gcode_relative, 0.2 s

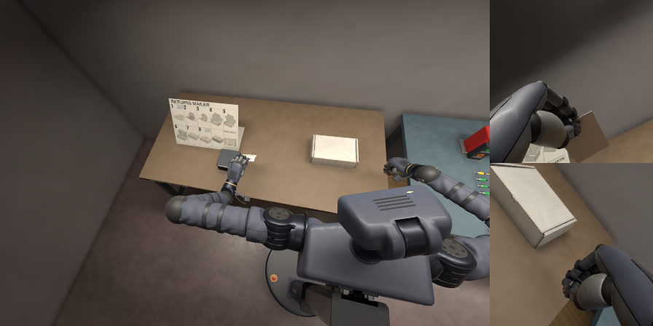R 501 -266 978, 0 0 -100, 93 38 0, 0, tips 15 43 123, 21 53 126, 5 50 125, -13 51 121, -28 53 109. L 421 421 1053, 86 -23 -45, -46 1 -89, 0, tips 15 -40 124, 21 -52 125, 3 -50 125, -12 -52 121, -27 -48 109. Base. Camera -60 226 2022, 42 18 -89, 21 -97 -10

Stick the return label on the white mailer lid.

T2 G91 G1 X19.7 Y-41.2 Z5.0
